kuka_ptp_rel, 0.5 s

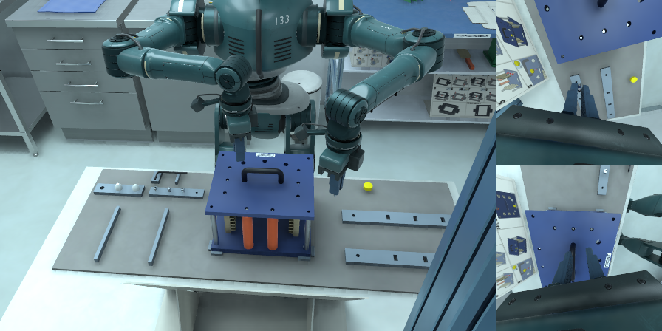R joints 100 17 -89 89 -81 94 -33, 460 -24 243, 1 0 -100, -97 -26 -1, 26. L joints 103 34 -100 77 -79 90 104, 547 201 225, -1 1 -100, -89 46 1, 9. Torso joints 446. Base. Camera 1233 100 901, -74 -10 -67, -10 99 -4

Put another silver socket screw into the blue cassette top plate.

R: PTP_REL {A1 -6.00, A2 21.90, A3 -2.95, A4 19.19, A5 -6.42, A6 -4.48, A7 -35.50}
L: PTP_REL {A1 -2.15, A2 -8.92, A3 -1.53, A4 -7.20, A5 0.57, A6 -3.00, A7 39.91}
L: GRIP(0.0)
SET_torso({t1 2.4})
